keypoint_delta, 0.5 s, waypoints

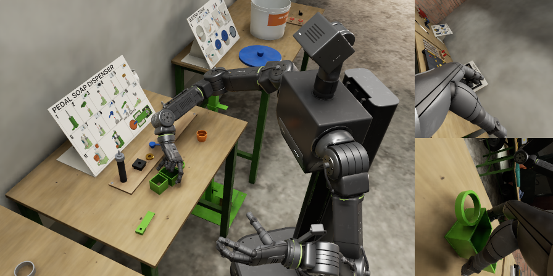R -115 1051 969, -34 84 -43, 78 0 -62, 81, tips 12 -9 104, 20 89 104, 5 89 105, -8 34 55, -18 33 50. L 83 713 499, -73 -16 67, 67 6 74, 81, tips 13 10 103, 18 -89 104, 3 -89 105, -11 -90 102, -24 -88 86. Base. Camera 1934, 2 67 74, 100 -3 0

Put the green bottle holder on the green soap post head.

R500500500512500491488500509t500511501i500491501m500491500r500500500l500500500 L500500500500500500500500500 B500500500
